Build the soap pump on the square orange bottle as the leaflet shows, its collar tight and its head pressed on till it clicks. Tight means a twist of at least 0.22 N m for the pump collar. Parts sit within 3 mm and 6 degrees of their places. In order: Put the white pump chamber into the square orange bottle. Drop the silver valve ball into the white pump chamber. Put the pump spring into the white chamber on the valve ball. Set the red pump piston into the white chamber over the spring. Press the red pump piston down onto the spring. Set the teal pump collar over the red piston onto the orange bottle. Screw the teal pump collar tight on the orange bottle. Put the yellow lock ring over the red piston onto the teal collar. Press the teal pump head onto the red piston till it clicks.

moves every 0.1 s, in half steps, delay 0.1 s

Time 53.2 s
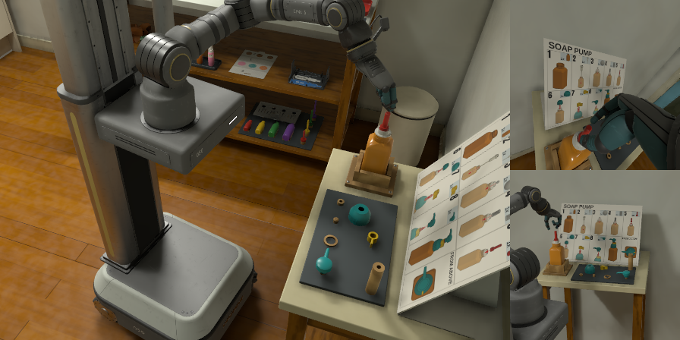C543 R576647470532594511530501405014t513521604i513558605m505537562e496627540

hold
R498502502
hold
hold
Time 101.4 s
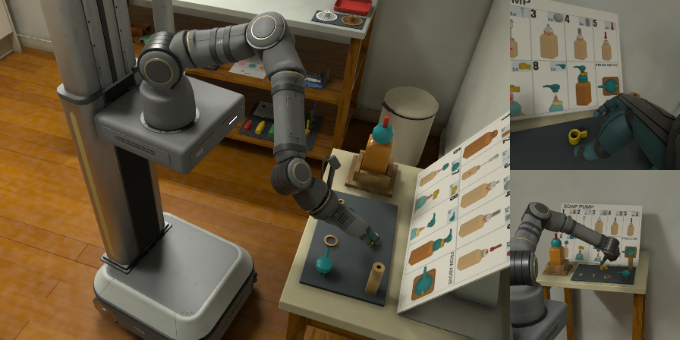C543 R563689410552578536556500417033t513508605i513571606m505536563e511618482

R522532513t500504500i500496500
R522532513i500496500
R520526511t500504500i500496500
R516522510t500504500i500495500
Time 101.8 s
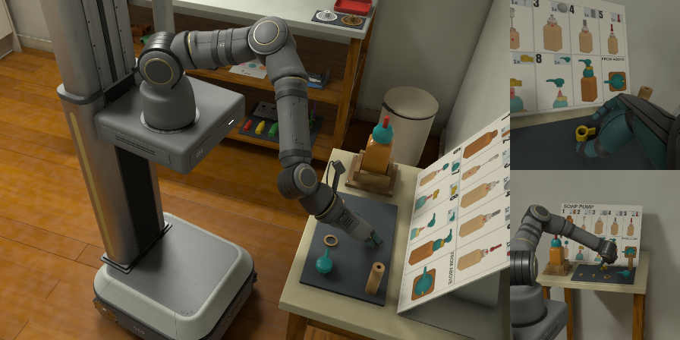C543 R566694412552578535556500417027t513512605i513567606m505536563e512620483

R511516509t500504500i500495500
R507510505t500504500i500494500
Rt500504500i500494500
Rt500504500i500494500
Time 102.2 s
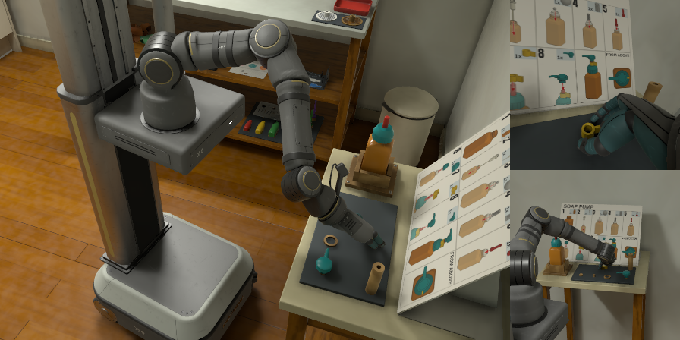C543 R568696414552578535556500417019t513517605i513560606m505536563e512622483

Rt500504500i500494500
Rt500505500i500494500
Rt499505500i500494500
Rt499505500i500493500
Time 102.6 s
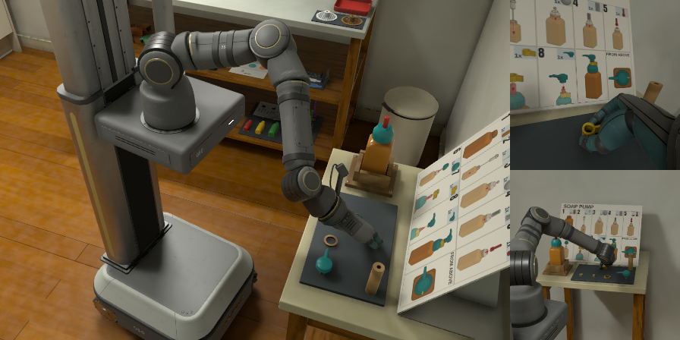C543 R568696414552578535556500417011t513522605i513553606m505536563e512622483

Rt500501500i500496500
Rt501504499i501494498m500500499
Rt501509497i502491496m500500497
Rt501513497i502489496
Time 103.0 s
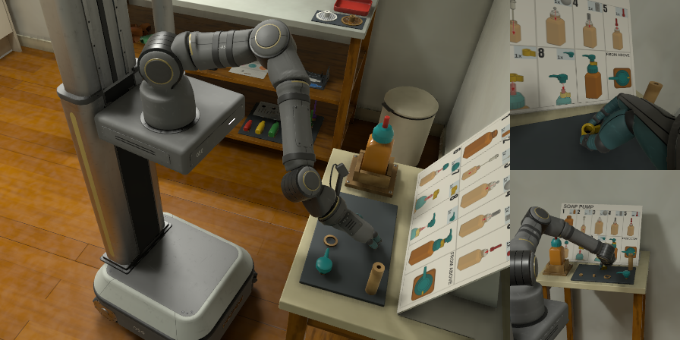C543 R568696414552578535556500417009t513522605i513550606m505536562e512622483

Rt501512497m500500497
Rt501512497m500500497
Ri501489496
R500484500m500500497
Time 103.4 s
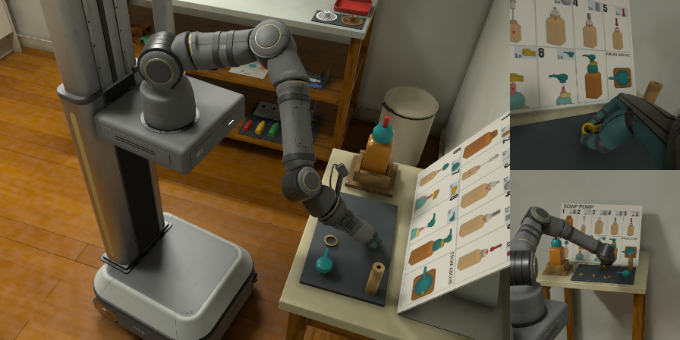C543 R568696414552578535556500417009t513523604i513551606m505537558e512622483

R501456504e495474519
R502424518500502498500e491454536
R507398539m500500498e482434557
R510384561e472420573
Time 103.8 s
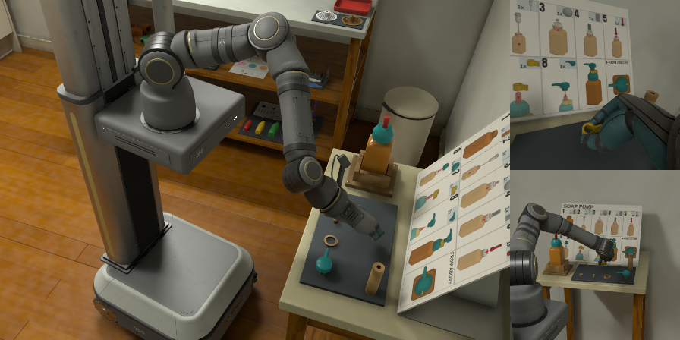C543 R568686416553577535555500417009t513523604i513551605m505537556e511616488

R515382577500502500500
R516386589m500501498
R517392595500502500500
R518396600500502500500e435428586
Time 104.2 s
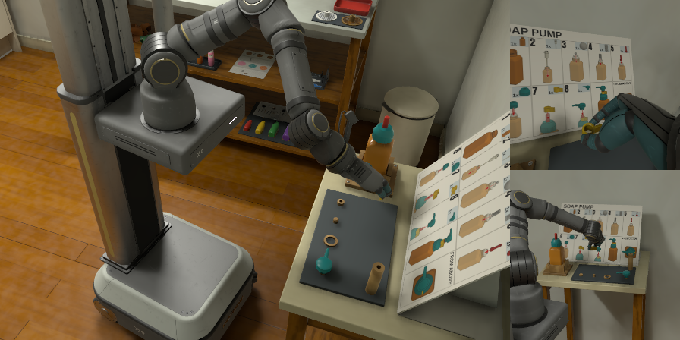C543 R571667430553577534554499416009t513523604i513551605m505538553e504602501

R519400604500504500500e431438582
R521406608e426446579
R522414614e425456573
R522430614e431470568
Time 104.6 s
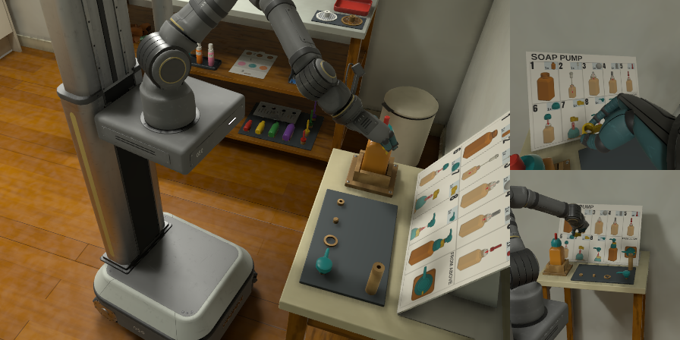C543 R574652447554578533553499415009t513523604i513551605m505538553e492592515

R522450612
R517480593502502500500
R511510563
R507524533
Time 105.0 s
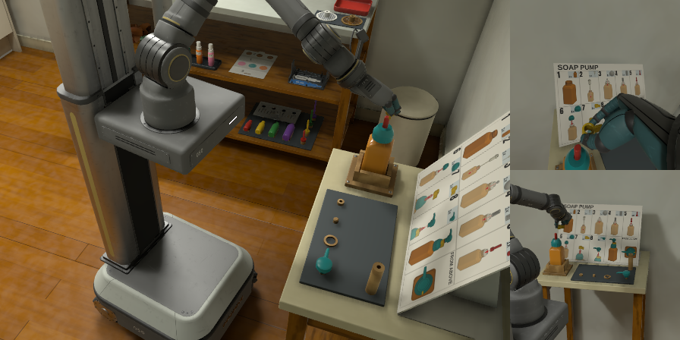C543 R577646464554577533552499415009t513523604i513551605m505538553e484590523

R504520512
R500510502500498500500
hold
hold
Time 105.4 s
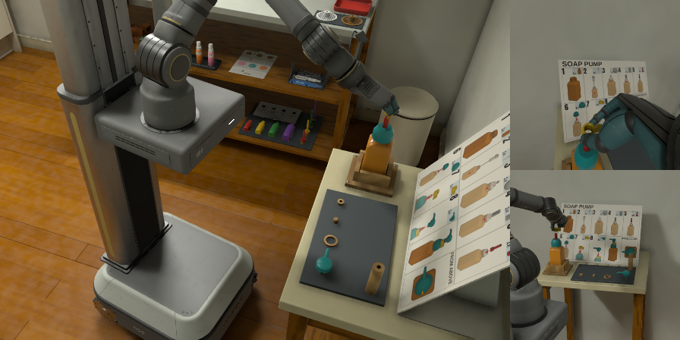C543 R578649465554577533552499415009t513523604i513551605m505538553e484591524

R500500498
hold
R500502498500502500500
R500502498500504500500
R500502498500506502500
R500502500500506502500
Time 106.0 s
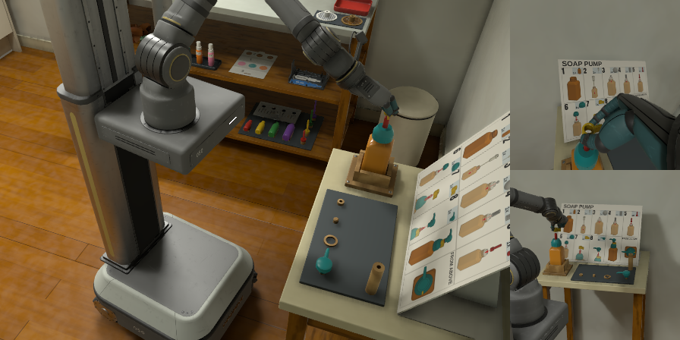C543 R578649465555577532551499414009t513523604i513551605m505538553e484591524

R500502500502506502500
hold
R498502498502506502500
hold
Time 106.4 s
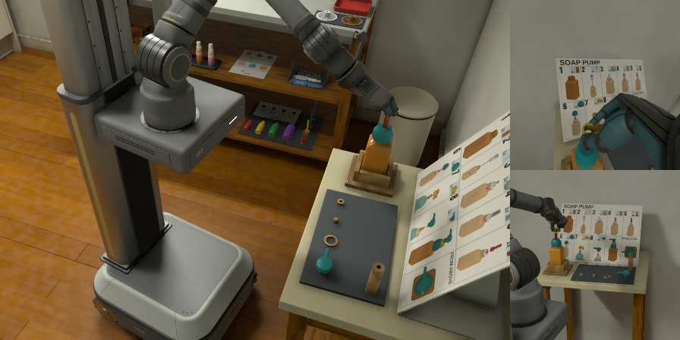C543 R578650466555578531549501413009t513523604i513551605m505538553e484591525

R498504498500506500500
R500506498500506500500
R500512498
R500520498
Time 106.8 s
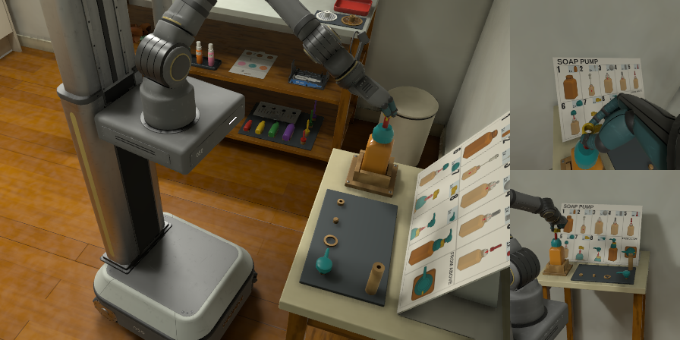C543 R578651466556578529546501411009t513523604i513551605m505538553e484592526

R500530498
R500538498
R500538498
R500534498
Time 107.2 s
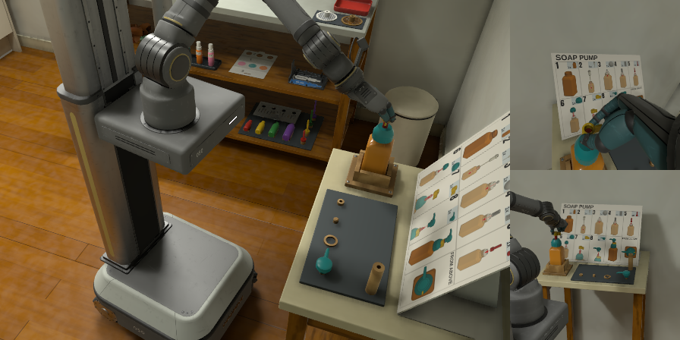C543 R578655466556578529545501411009t513523604i513551605m505538553e486593526

hold
R498510498
hold
hold
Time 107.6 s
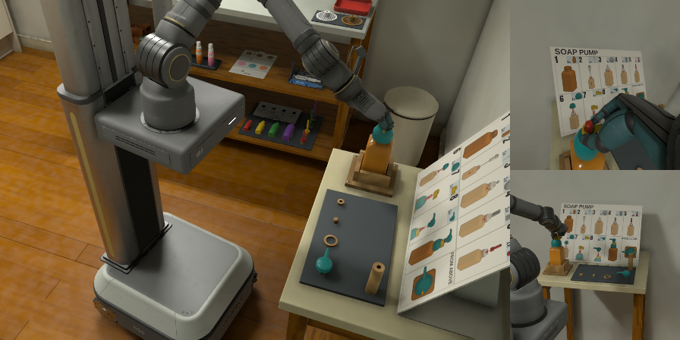C543 R578659466556578529545501411009t513523604i513551605m505538553e487594526

hold
R500502500500506500500
R500502500500510500500
Re497506510
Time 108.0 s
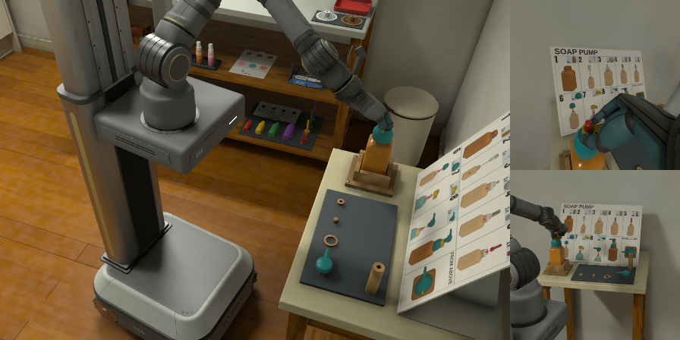C543 R577659466556578528544501410009t513523604i513551605m505538553e487594527

hold
hold
hold
hold
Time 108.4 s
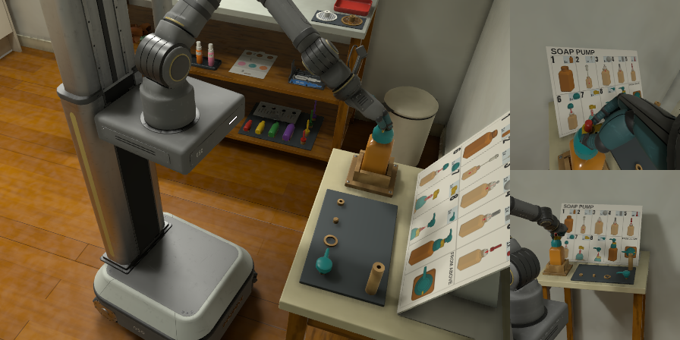C543 R577659466557578527541501409009t513523604i513551605m505538553e486595527

R502500500t500506499i501495499
Rt501500500i500499500
Rt500499500i500501500
Rt500498500i500501500
R500500498t500498500i500502500
R497496496t500497500i500503500
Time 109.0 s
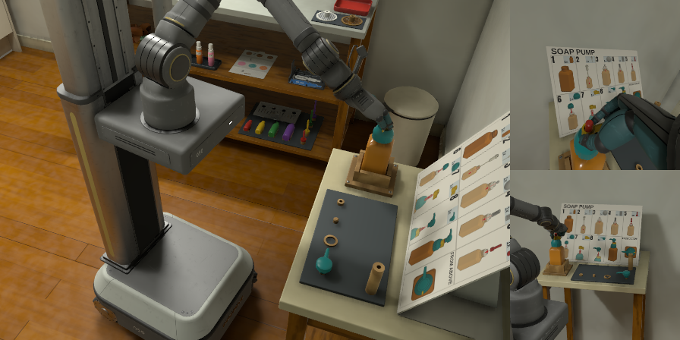C543 R578659466557578527541501409012t514521605i513553606m505538553e486595528

R491480493500500502500t500493500i500510500m500499503
R482462484499496504500t499488500i499515500m500498504
R466450460495490509500t499484500i499518500m500499506
R452450430492482515500t500487500i500515500m500500505
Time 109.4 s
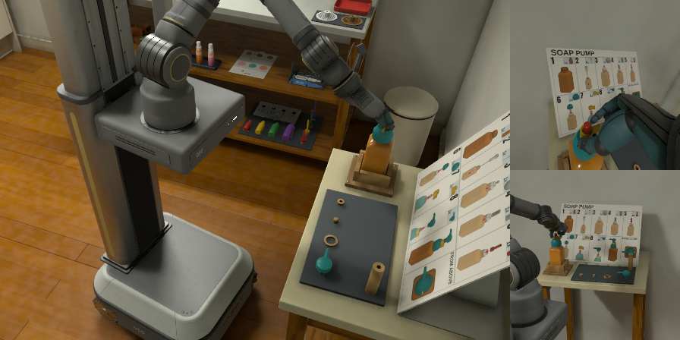C543 R576655465556579527542501409027t513512605i512565606m505536556e484592526

R442464403489476522500t500493499m500501505e509476448
R440480387485472526500e523484436
R439498383483470527500t500499500m500500502e535492429
R443508383482468527500e538500424
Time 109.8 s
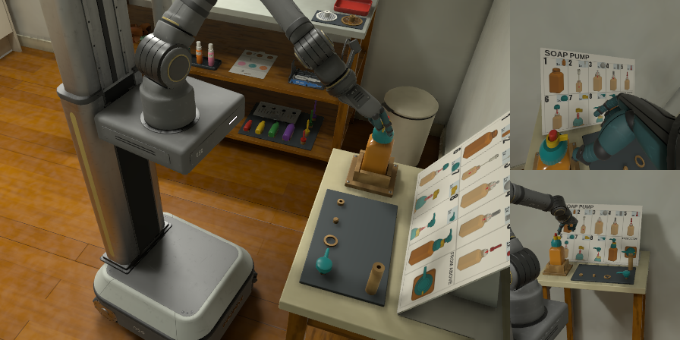C543 R567650450542586528554501416042t513502604i513577606m505537562e487589516

R446516386479466525500e540506424
R448522388477466525500
R451528392477466523500
R451532392475468524500
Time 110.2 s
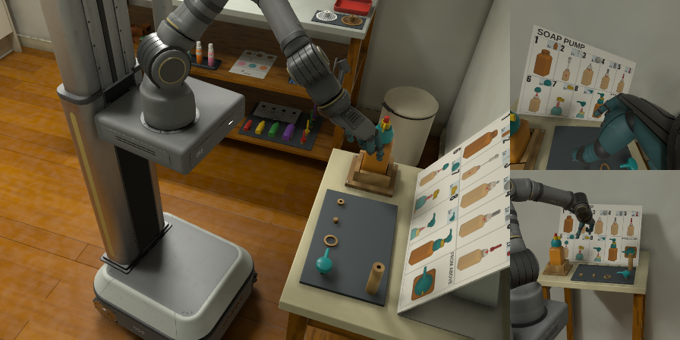C543 R557653431524594523569500428043t513502605i513577606m505536562e493590503

R451538392475468522500e536530422
R450544390472468520500e534536423
R450552390474468518500e531540419
R453558391474470516500
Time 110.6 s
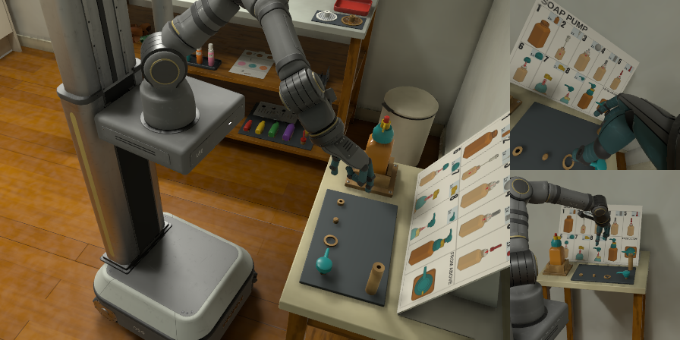C543 R549660413509599512581500442043t513502605i513577606m505536562e499595490

R456568399480476513500
R459576411483482508500
R469572434
R480562456
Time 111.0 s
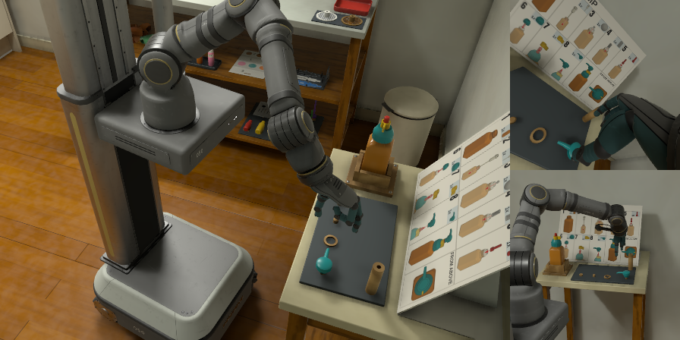C543 R541671397500600501588500453043t513502605i513577606m505536562e501602477

R491540479498498500500
hold
hold
hold
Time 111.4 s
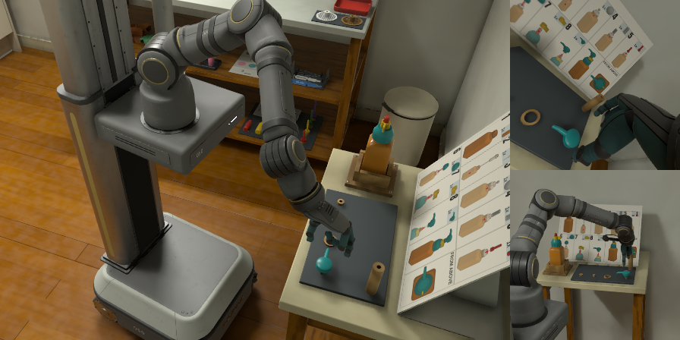C543 R540678393500600500589500455043t513502605i513577606m505536562e502605474

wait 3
R498498500
hold
hold
R500500500
hold
hold
Rm500500501
Rt500497500i502504500m499501510
Rt500493500i504508500m499512529
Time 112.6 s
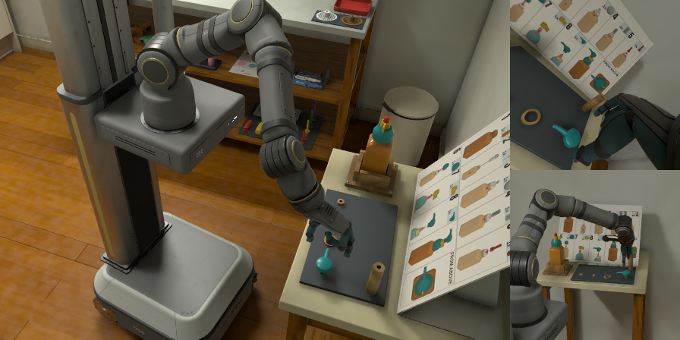C543 R540678393500600500589500454043t513501605i513577606m505536563e502604475

Rt500490499i506511499m499531539
Rt500491498i505508498m501548530
Rm501536514
Rt500497499m501525501
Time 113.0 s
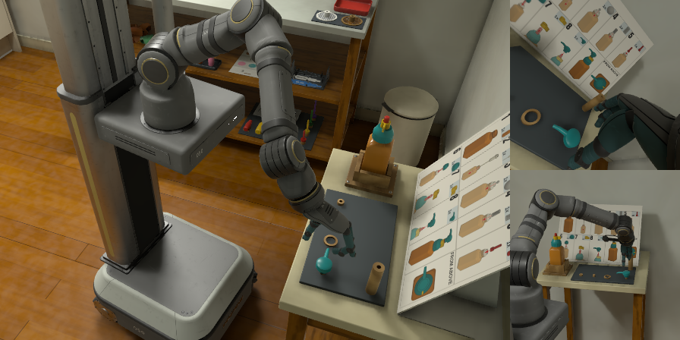C543 R540678393500600500589500454076t513491604i519587605m505573606e502604475

Rt500499500i501503499m501511499
hold
Rm500502500
hold
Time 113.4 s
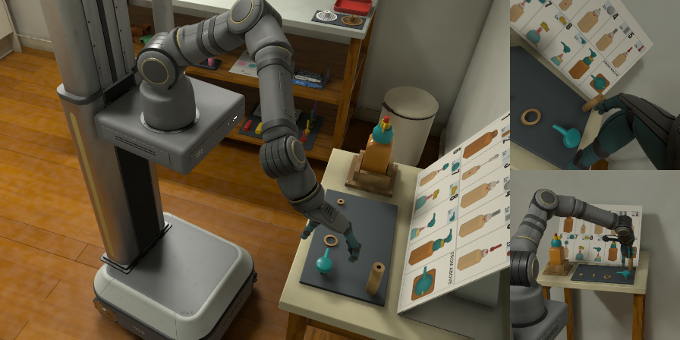C543 R540678393500600500589500454081t513489603i520588605m505589605e502604475

hold
R500516500t500505501i500494500m500494500e508512501
R498532500t500511501i500488501m500488500
R498546498t500513501i500488500m500488500
R498550498t500512500i500489500m500488500
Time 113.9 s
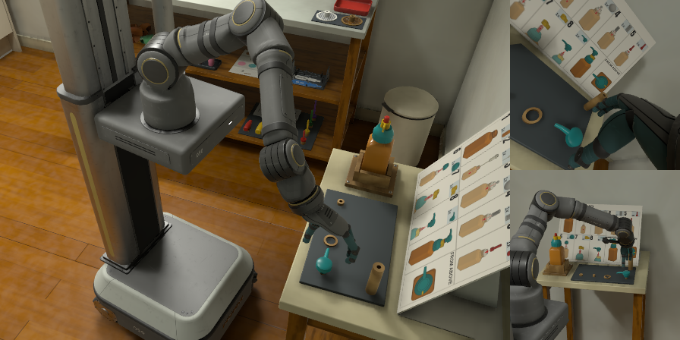C543 R539682393500600500589500455066t513499605i520577606m505579605e503607474

R498548498t500511500i500489500m500488500
R498544500t500501500i500499500m500499500
R500534500t500506500i500497500m500498500
R498526500t500502500i500498500m500497500
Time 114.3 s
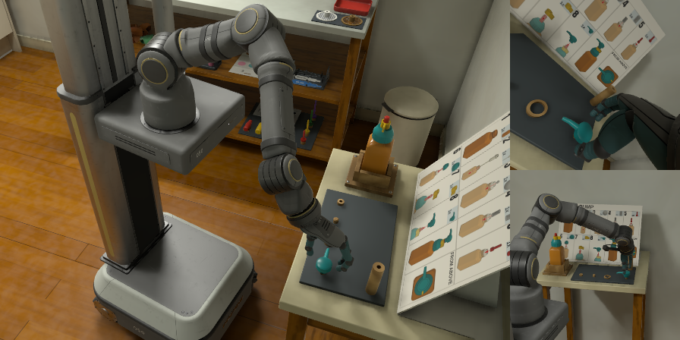C543 R539689393500600500589500454052t513507605i520570606m505572605e504609472

R500516500t500504500i500495500m500495500
Rt500504500m500495500
Rt500504500m500499500
Rt500501500m500498500
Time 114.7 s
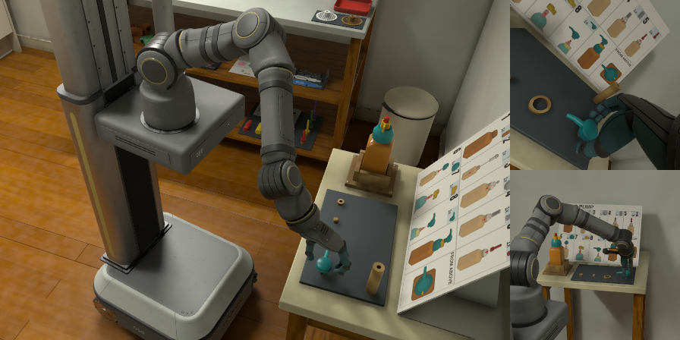C543 R539691393500600500589500454041t513513605i520566606m505567605e504610472

Rt500501500i500499500
Ri501500500
Rt500505500i500495500m500495500
Ri500494500m500495500
Rt500505500i500494500m500495500
Rt500505500i500494500m500495500
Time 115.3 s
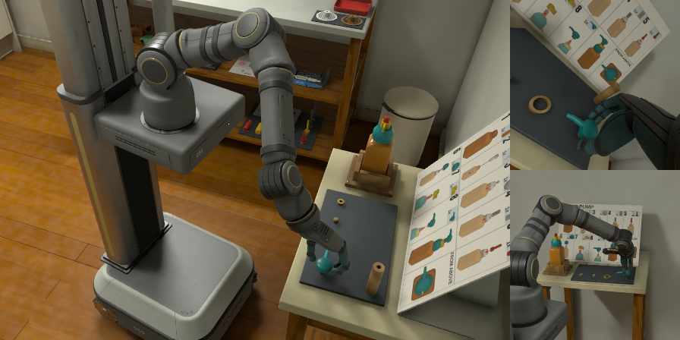C543 R539691393500600500589500454032t513516605i520560606m505561605e504610472

Rt500504500i500494500m500495500
Rt499500500i500496500m500497500
Rt500505499i500498499m500498499
Rt501510497i499496498m500497498
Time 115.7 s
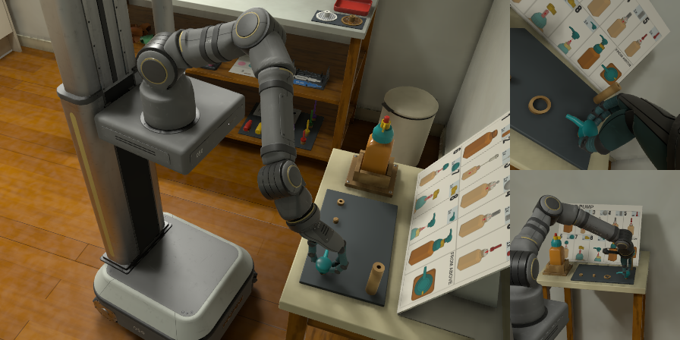C543 R539691393500600500589500454028t513517605i520557606m505558606e504610472

Rt501514497i499494498m500495498
hold
Rm500494498
hold
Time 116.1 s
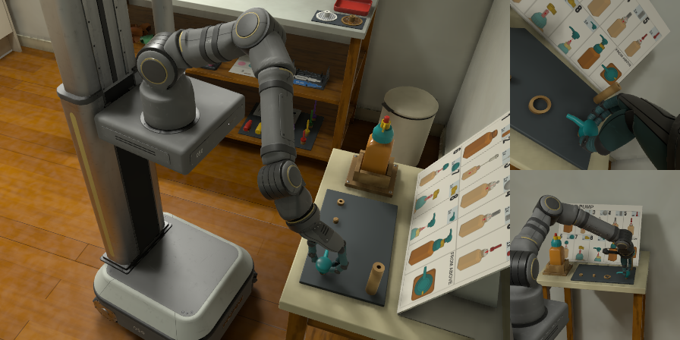C543 R539691393500600500589500454026t513520604i520557605m505558605e504610472

Ri499493498
hold
hold
R500476500
R503450504
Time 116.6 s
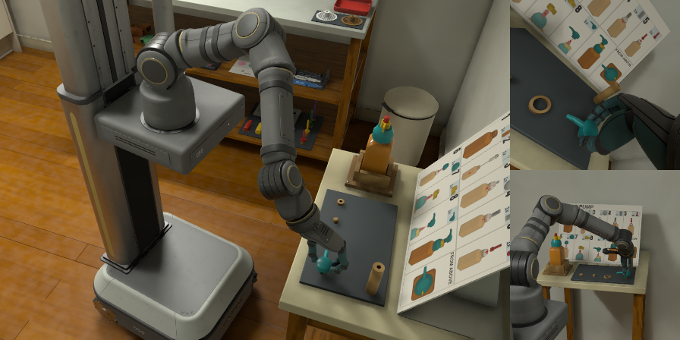C543 R539691393500600500589500454026t513519604i520556605m505558605e504610472

R511422523e493462539
R522408545
R536404568500502500500
R544408581
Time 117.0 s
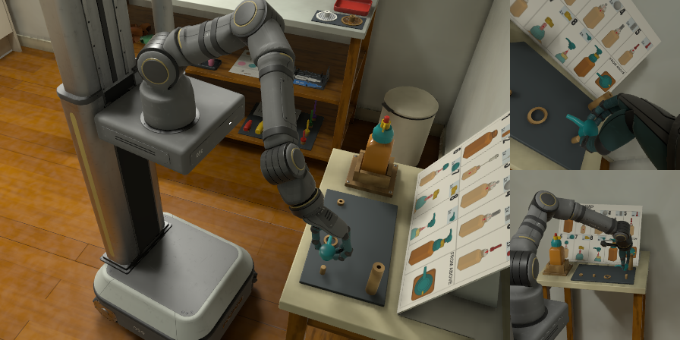C543 R542679397500600500589500454026t513519604i520556605m505558605e503603480

R547414588
R549420594500502500500e480462588
R552426596e480470588
R552430600500502502500t502512497i499494499e480478586
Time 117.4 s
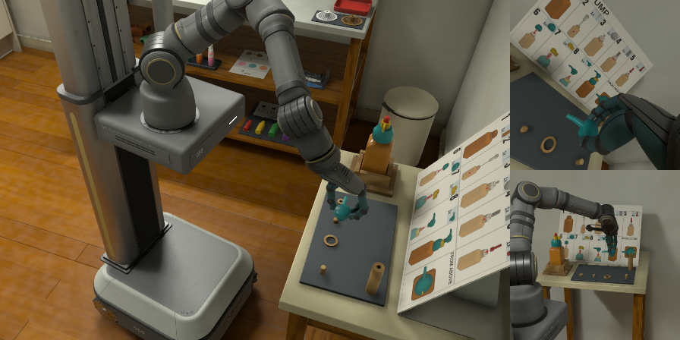C543 R549665412500600499588500453026t513519604i520556605m505558605e499595494

R552434602e477484580
R552436602500502500500e476490578
R555440603e480496575
R557442605502502500500e482502571
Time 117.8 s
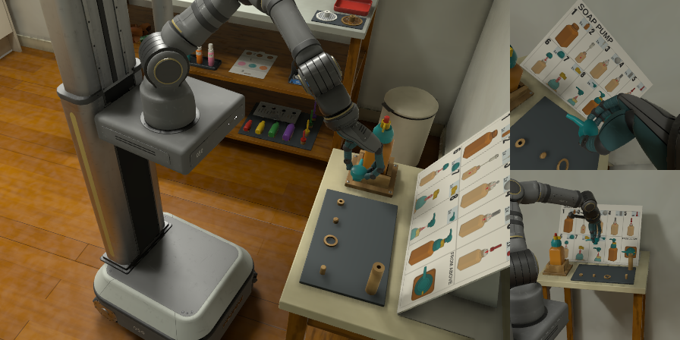C543 R558654428500600499588500452026t513520604i520557605m505558605e496593507

R557446607502502500500e485508567
R557450607e487514564
R558456609500502500500
R558466609
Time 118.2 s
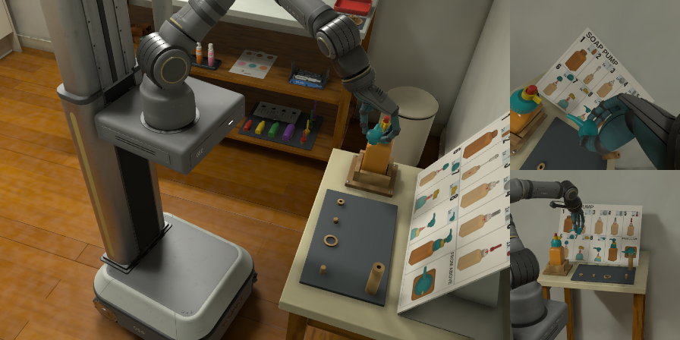C543 R567645446500600500587500451026t514520604i520557605m505558605e493595518

R557482605500502500500
R551498594
R536516568
R522528539
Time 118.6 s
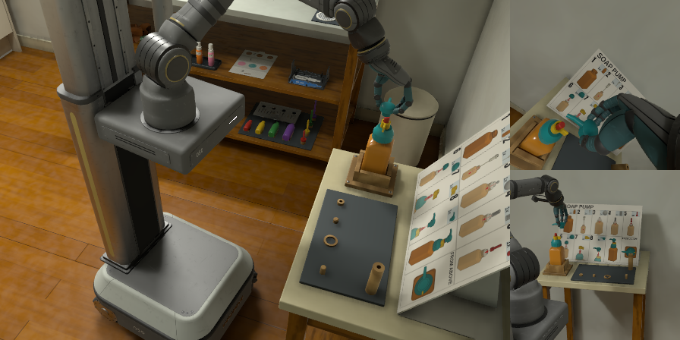C543 R576643463500600499587500450026t514520604i520557605m505558605e493599525

R508526517
Re503512508
hold
hold
